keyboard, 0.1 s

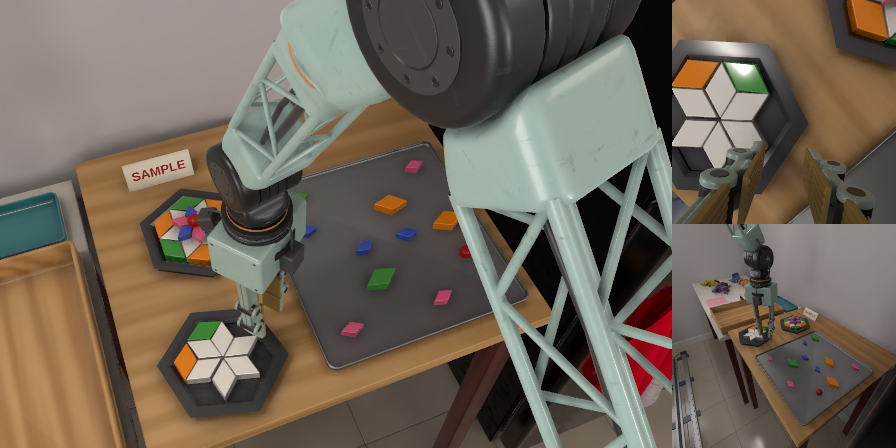R -75 952 527, -1 100 -1, 47 1 88, 40. Camera 1026, 3 81 59, 100 -4 0

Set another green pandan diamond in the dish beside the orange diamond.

> d19 w10 q3
